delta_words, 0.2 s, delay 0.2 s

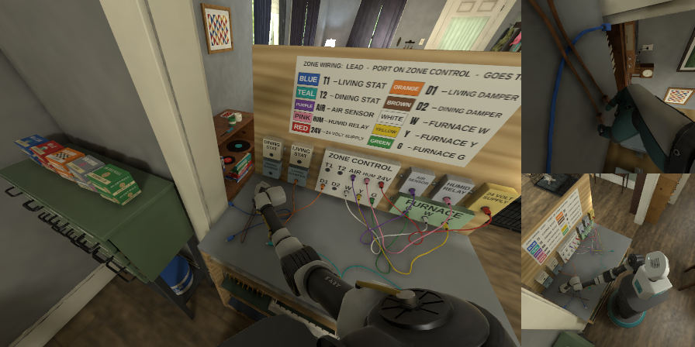R 30 684 662, 33 73 60, -87 0 49, 18, tips 15 24 124, 15 70 125, 6 43 74, -10 41 66, -21 39 59. Base. Head -25 39. Camera 1556, 0 63 78, 100 0 0

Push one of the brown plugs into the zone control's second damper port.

R right 2 down 10 away 2 tipaway 0 close 1t500502500i500498500m500500500l500501499 B500500500
